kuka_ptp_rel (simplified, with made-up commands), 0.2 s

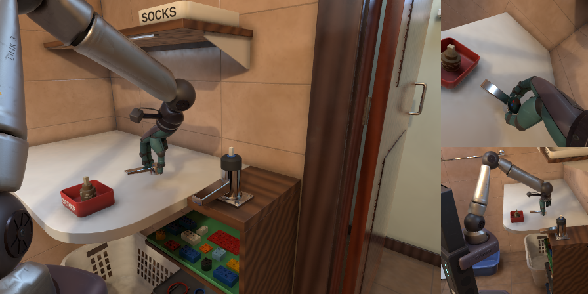R joints -13 34 -44 100 -111 -64 69, 536 -58 56, 0 0 -100, 67 74 0, 35, tips 16 21 124, 24 70 125, 6 70 125, -10 42 56, -22 41 51. Torso joints 567. Base. Camera -158 -273 327, 96 4 -29, 4 -100 -1

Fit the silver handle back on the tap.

PTP_REL {A1 4.19, A2 -1.06, A3 -1.77, A4 -2.68, A5 -3.10, A6 -5.72, A7 -1.15}
GRIP(19.5)
SET_thumb({thumb_x 1.0, thumb_y 5.0, thumb_z -3.0})
SET_index({index_x -0.9, index_y -3.1, index_z -1.0})
SET_middle({middle_x 0.1, middle_y -2.7, middle_z -1.6})
SET_ring({ring_x 0.4, ring_y 1.7, ring_z -0.5})
